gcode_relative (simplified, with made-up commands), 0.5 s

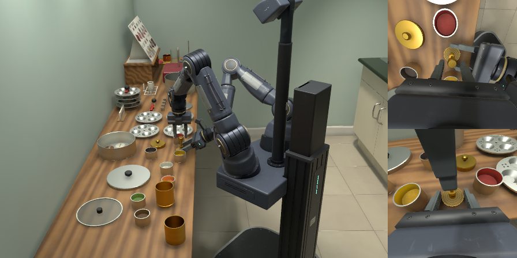R 439 121 17, 69 52 -50, 60 -80 0, 56. L 443 124 86, 0 -3 -100, -79 -61 2, 40. Base. Camera -790 1336 949, 62 -66 -43, -74 -67 -3

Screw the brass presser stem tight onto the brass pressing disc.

T1 G91 G1 X0.0 Y0.0 Z0.0 A0.0 B0.0 C0.0 S45.0
T2 G91 G1 X-0.3 Y0.1 Z-9.0 A1.2 B0.5 C7.4 S13.6
